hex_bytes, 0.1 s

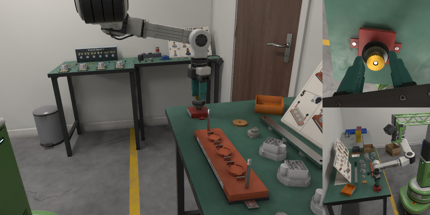R 142 324 968, 0 100 0, 40 0 -92, 44. Base. Camera 411, -2 36 93, 100 4 0

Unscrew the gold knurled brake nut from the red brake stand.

8008008097FE7F9805EA2800800800
